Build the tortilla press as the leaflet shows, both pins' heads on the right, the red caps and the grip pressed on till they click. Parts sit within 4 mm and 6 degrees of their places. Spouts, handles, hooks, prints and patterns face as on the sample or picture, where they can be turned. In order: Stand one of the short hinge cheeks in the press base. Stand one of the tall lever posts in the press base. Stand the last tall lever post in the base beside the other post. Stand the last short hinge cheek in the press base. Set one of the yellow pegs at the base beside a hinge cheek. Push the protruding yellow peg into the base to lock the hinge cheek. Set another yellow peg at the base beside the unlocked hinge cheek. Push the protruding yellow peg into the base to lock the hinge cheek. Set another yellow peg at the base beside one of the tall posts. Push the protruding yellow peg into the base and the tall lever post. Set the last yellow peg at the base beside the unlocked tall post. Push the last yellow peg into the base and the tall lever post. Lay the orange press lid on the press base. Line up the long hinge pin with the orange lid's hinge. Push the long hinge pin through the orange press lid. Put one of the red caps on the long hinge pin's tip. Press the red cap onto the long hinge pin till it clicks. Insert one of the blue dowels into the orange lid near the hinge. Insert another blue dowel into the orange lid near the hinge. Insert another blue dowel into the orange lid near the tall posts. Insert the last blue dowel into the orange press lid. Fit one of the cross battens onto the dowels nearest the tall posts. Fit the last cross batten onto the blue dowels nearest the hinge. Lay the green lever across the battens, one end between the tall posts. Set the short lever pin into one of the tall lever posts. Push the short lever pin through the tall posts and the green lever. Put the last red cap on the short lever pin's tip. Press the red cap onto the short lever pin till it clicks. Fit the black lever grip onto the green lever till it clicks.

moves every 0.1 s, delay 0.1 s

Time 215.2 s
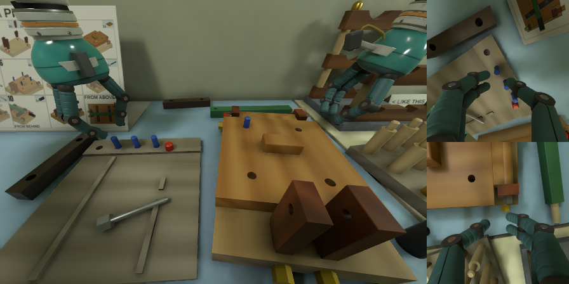C540 R570538323475597504512500599027t500478646i512522647m488522646e622456261 L445541315500600500552500586027t500523646i512479647m488479647e387466271 E500540

L501516499
L501514500e502504501
L501513500500500499500
L500511500
L500508499
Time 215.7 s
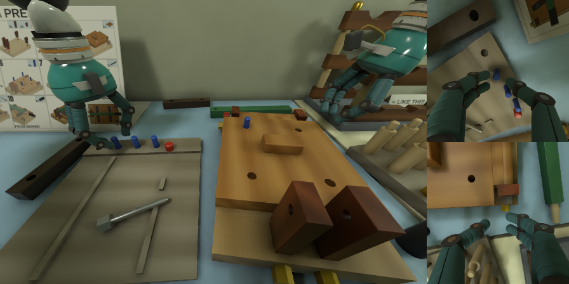C540 R570538323475597503512500599027t500478646i512522647m488522646e622456261 L445550314500600500552500586027t500523646i512479647m488479647e388470272 E500540

hold
L500500500
hold
Lt500496500i500504500m500505500
Lt500495500i500505500m500506500
Lt500495500i500505500m500506500
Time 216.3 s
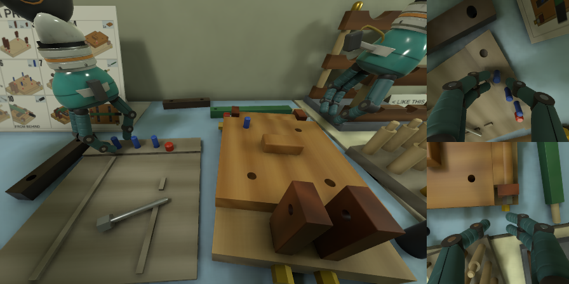C540 R570538323475597503512500599027t500478646i512522647m488522646e622456261 L445550314500600500552500586020t500519646i512482647m488483647e388470271 E500540

Lt500495500i500505500m500506500
Lt500495500i500505500m500506500
Lt500495500i500505500m500506500
Lt500495500i500505500m500506500
Lt500495500i500505500m500506500
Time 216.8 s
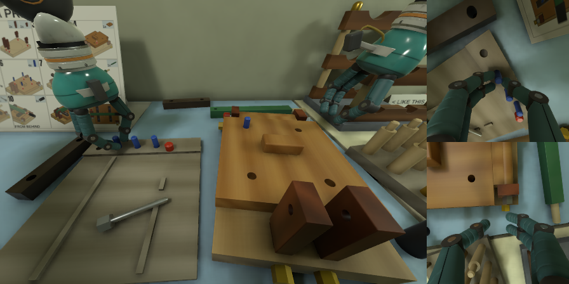C540 R570538323475597503512500599027t500478646i512522647m488522646e622456261 L445550314500600500552500586006t500513646i512488647m488491647e388470271 E500540

Lt500499499i500501499m500502499
Lt500494497i500506497m500504497
Lt500489494i500510495m500507495
Lt500486494i500513495m500509496
Lm500507497
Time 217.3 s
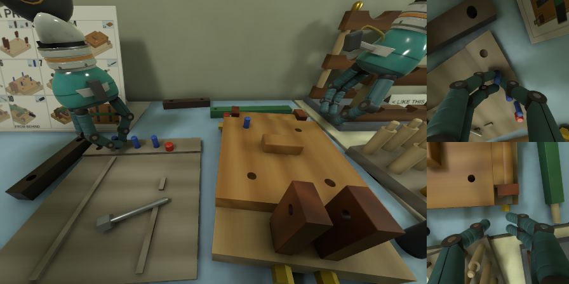C540 R570538323475597503512500599027t500478646i512522647m488522646e622456261 L445550314500600500552500586000t500509644i512488647m488499643e388470271 E500540

Lt500489495i500514494
Li500515494
Lm500504499
hold
R501499498 L500499500
R502494491500499499500e503491495 L500493500
R503488482501497498500 L500484500
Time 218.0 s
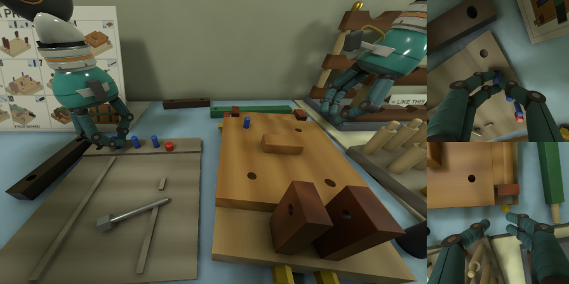C540 R570537322475597503512500599027t500478646i512522647m488522646e623455260 L445550314500600500552500586000t500509644i512487647m488500644e388470271 E500540

R504480471503489493500 L500473500
R506475462504481487500 L500465500
R506473459504477485500 L500466500i500516493
R506474460503478485500 L500475499
R505479467501485489500 L500487500
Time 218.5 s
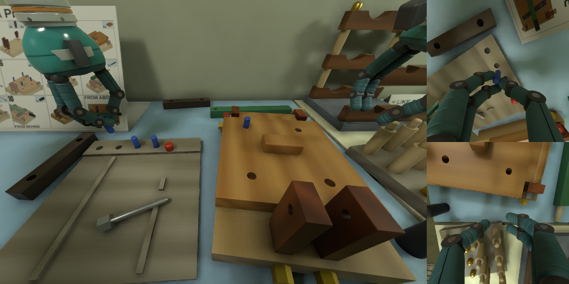C540 R573524301495600505479494598027t500478646i512522647m488522646e628445250 L445534314501600500552500586000t500509644i512488647m488500644e386462270 E500540

R504485477500492494500 L500495501
R502493488
R501498496 L500500500
hold
R500500501
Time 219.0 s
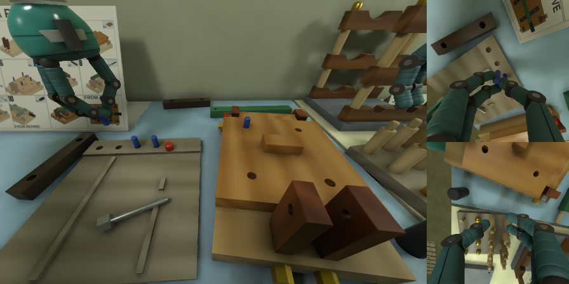C540 R575520295500600505472495596027t500478646i512522647m488522646e630443246 L445532314501600500552500586000t500509644i512488647m488500644e386462270 E500540

hold
hold
B500502496
B498508486
B497516473
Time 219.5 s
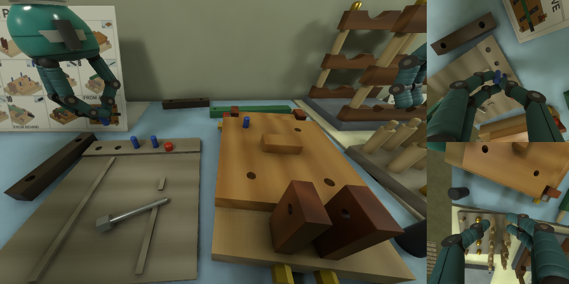C540 R575520295500600505472495596027t500478646i512522647m488522646e629443246 L445532314500600500552500586000t500509644i512488647m488500644e386462270 E500540

B496524460
B495529453
B495530450
B495527453
Lt500490496i500517492 B496522461
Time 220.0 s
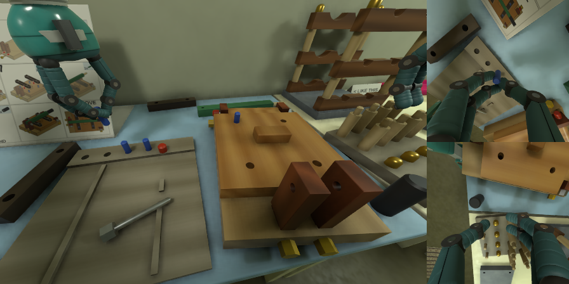C540 R575520295500600505472495596027t500478646i512522647m488522646e630443248 L445532314501600500552500586000t500509644i512488647m488500644e387462269 E500540

B497515473
B499507487
hold
hold
hold
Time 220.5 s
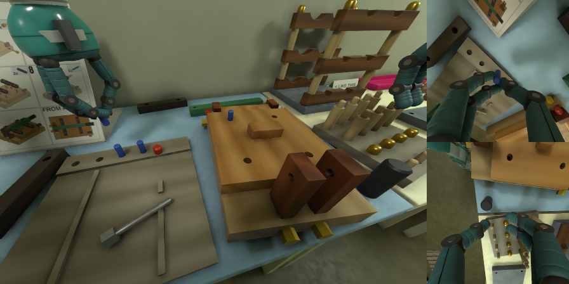C540 R575520295500600505472495596027t500478646i512522647m488522646e629443246 L445532314500600500552500586000t500509645i512488647m488501643e386462270 E500540

hold
hold
hold
hold
L511493502500503500500
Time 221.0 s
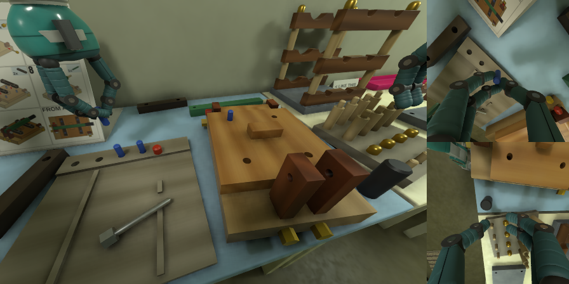C540 R575520295500600505472495596027t500478646i512522647m488522646e629443246 L445532314500600500552500585000t500509645i512488647m488501644e386462270 E500540

L524485503500507500500
L538479505501518500500
L547477507502530500500
L549479507502537500500
L548484507502539500500
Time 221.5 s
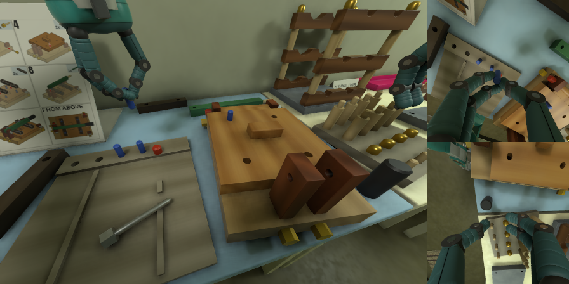C540 R575520295500600505472495596027t500478646i512522647m488522646e629443246 L465522317501600501582499558000t500509645i512488647m488501643e400459280 E500540

L546490507503540500500
L544494506503541500500
L542497506503541501500
L542498506503541501500
L542500506503541501500
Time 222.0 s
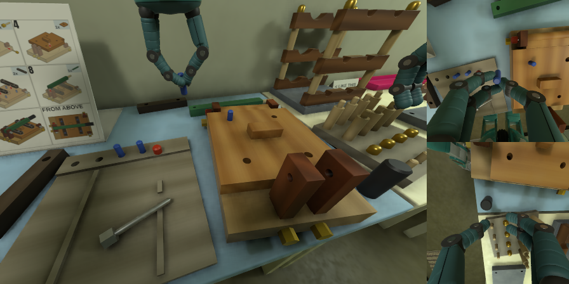C540 R575520295500600505472495596027t500478646i512522647m488522646e629443246 L490519321502600505599499484000t500509645i512488647m488501643e420459289 E500540

L542501506503541501500
L542502506503540502500
L543503506503540502500
L546505506503541502500
L549508507504541502500
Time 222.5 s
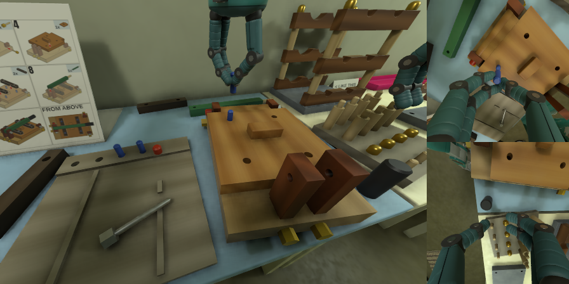C540 R575520295500600505472495596027t500478646i512522647m488522646e629443246 L516521325503600508554505416000t500509645i512488647m488501643e443460292 E500540

L551514507504538502500
L549520507503533502500
L534525505502522502500
L516525503502510501500
L505516501501503499500
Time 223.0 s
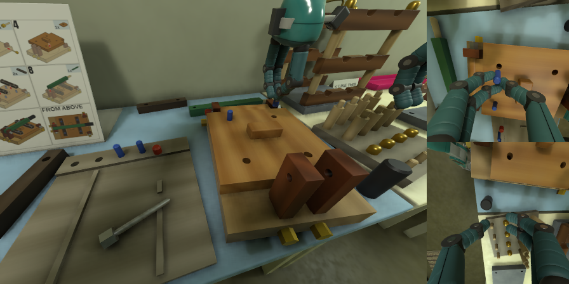C540 R575520295500600505472495596027t500478646i512522647m488522646e629443246 L534531327504599510515509402000t500509645i512488647m488501643e466466288 E500540

L501505500501501499500
hold
hold
L501503502496500503500t500488495i500519491m500505497
L502506504492500506500t500485493i500522490m500507496
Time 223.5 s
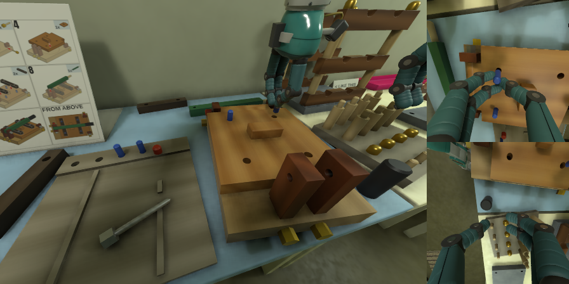C540 R575520295500600505472495596027t500478646i512522647m488522646e630443246 L535533328503600508514508401000t500509645i512488647m488501643e469467287 E500540

L502507502494500504500m500508496
L501506500t500484492i500522489
L499506500
L499505500
L500503500
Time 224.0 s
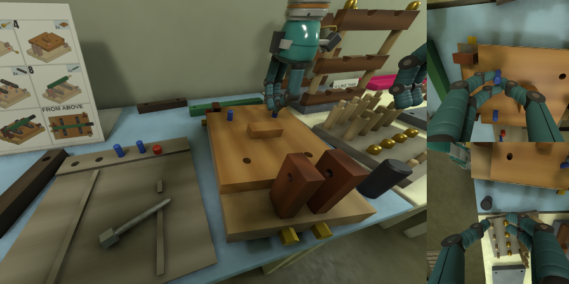C540 R575520295500600505472495596027t500478646i512522647m488522646e630443246 L535536328499600503513503401000t500509645i512489647m488502643e475469284 E500540

hold
L500503500
hold
hold
L500502499
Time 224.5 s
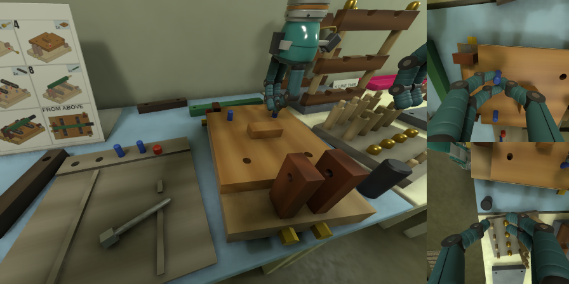C540 R575520295500600505472495596027t500478646i512522647m488522646e629443246 L535536328500600503513503401000t500509644i512489646m488502643e475469284 E500540

L500502498
L499503499
L499505499
hold
hold
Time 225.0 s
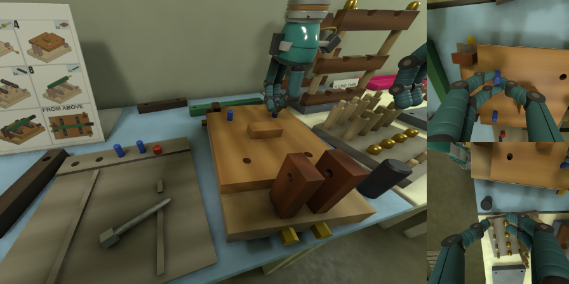C540 R575520295500600505472495596027t500478646i512522647m488522646e629443246 L535537328500600503514503401000t500509644i512489646m488502643e474469285 E500540

hold
L500503500
L500502500
L500503500
L500504500
hold
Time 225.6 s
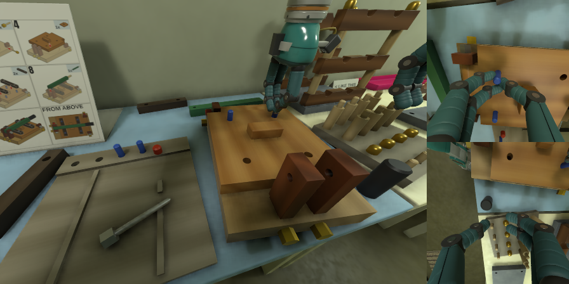C540 R575520295500600505472495596027t500478646i512522647m488522646e629443246 L535537328500600503514503401000t500509644i512489646m488502643e474470284 E500540

hold
L500504499
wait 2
Lt500488495i500517492m500505497
Lt500496498i500506498m500502499
Lt500501500i500499500m500499500
Lt500502500i500498500m500498500
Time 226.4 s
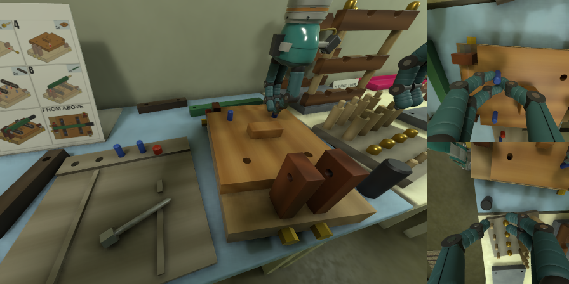C540 R575520295500600505472495596027t500478646i512522647m488522646e629443246 L535537328500600503514503401000t500510645i512487647m488502643e474470284 E500540

Lt500503500i500497500m500497500
Lt500504500i500497500m500496500
Lt500508500i500494500m500486502
Lt500506501i500495500m500485503
Li500499500m500487503
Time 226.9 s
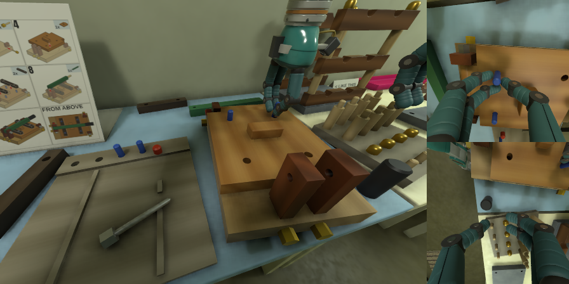C540 R575520295500600505472495596027t500478646i512522647m488522646e629443246 L535537327499600503514503401011t500516645i512482647m488494644e474470284 E500540

hold
Lm500496501
hold
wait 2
L500499500
L500492500
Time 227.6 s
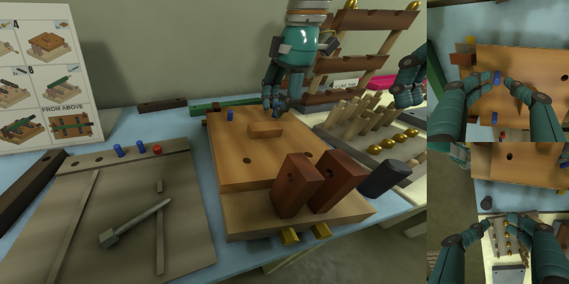C540 R575520295500600505472495596027t500478646i512522647m488522646e629443246 L535537327499600503514503401019t500519646i512482647m488483646e474470284 E500540

L500485500
L503483501498499500500
L506484502496499499500
L505490501
hold
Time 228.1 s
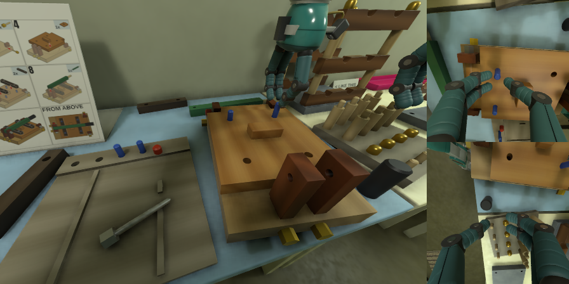C540 R575520295500600505472495596027t500478646i512522647m488522646e629443246 L537530328500600499514499401019t500519646i512482647m488483646e478466283 E500540

hold
hold
hold
Lt500494500i500505500m500504500
hold
Lt500494500i500505500m500504500
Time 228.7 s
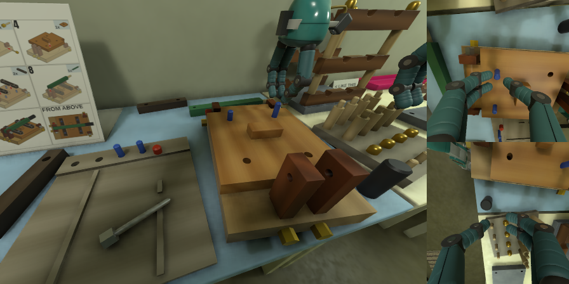C540 R575520295500600505472495596027t500478646i512522647m488522646e629443246 L537530328500600499514499401013t500515646i512485647m488485646e478466283 E500540

Lt500494500i500505500m500504500
Lt500494500i500505500m500504500
Lt500494500i500505500m500504500
Lt500495500i500506500m500505500
Li500505500m500505500
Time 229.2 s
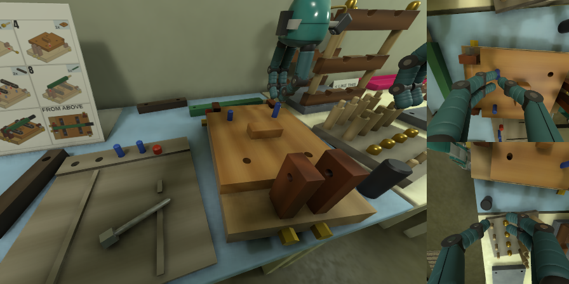C540 R575520295500600505472495596027t500478646i512522647m488522646e629443246 L537530328500600499514499401000t500506646i512493647m488491647e478466283 E500540

Lm500505500
Lt500495497i500504498m500503498
Lt500486492i500511494m500510495
Lt500475484i500520489m500518490
Lt500472481i500523487m500521488
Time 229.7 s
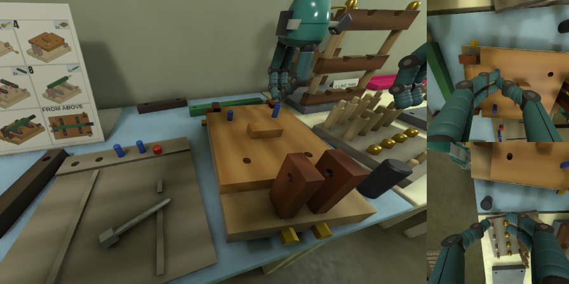C540 R575520295500600505472495596027t500478646i512522647m488522646e629443246 L537530328500600499514499401000t500501643i512497645m488497645e478466283 E500540

Lt500480487i500518491m500516492
L500503500t500488492i500511494m500510495
L500508501500499500500t500496497i500504498m500503499
L500511501t500501500i500499500m500499501
L500510500t500503501i500498501m500497501
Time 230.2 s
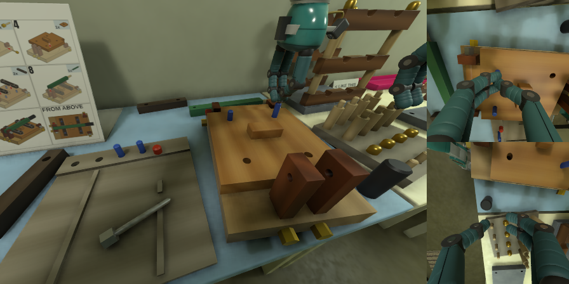C540 R575520295500600505472495596027t500478646i512522647m488522646e629443246 L537532328500600499515499401000t500500642i512497645m488496645e478467283 E500540

L500513500t500504501
L500515500t500489492i500512494m500511494
L500516500t500475480i500524485m500523486
L500516500t500468471i500530478m500530479
L500510501t500472474m500527481
